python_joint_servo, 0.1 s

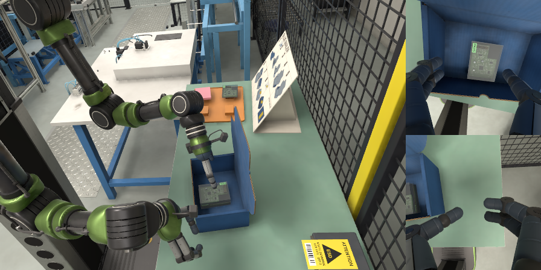R joints 25 -4 120 50 -103 72, 497 -289 132, 50 1 -87, 1 -100 0, 30, tips 0 -24 130, 12 23 131, -12 23 131. L joints -24 11 102 28 -82 123, 532 -27 103, 17 2 -98, 14 -99 0, 99, tips 0 59 146, 12 -58 147, -12 -58 147. Torso joints 663. Base. Camera 577 -667 788, -7 77 -64, 100 0 -10
right.servo_j([0.428, -0.070, 2.101, 0.870, -1.801, 1.252])
right.gripper.move(0.030)
right.move_thumb(0.000, -0.024, 0.130)
right.move_index(0.012, 0.023, 0.131)
right.move_middle(-0.012, 0.023, 0.131)
left.servo_j([-0.426, 0.195, 1.776, 0.495, -1.438, 2.143])
left.gripper.move(0.099)
left.move_thumb(0.000, 0.059, 0.146)
left.move_index(0.012, -0.058, 0.147)
left.move_middle(-0.012, -0.058, 0.147)
torso.move(0.663)
base.move(0.000, 0.000, 0.000)

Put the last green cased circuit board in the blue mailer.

right.move_thumb(0.000, -0.024, 0.129)
right.move_index(0.012, 0.024, 0.131)
right.move_middle(-0.012, 0.024, 0.131)
left.servo_j([-0.297, 0.104, 1.922, 0.508, -1.501, 2.144])
left.gripper.move(0.100)
left.move_thumb(0.000, 0.059, 0.145)
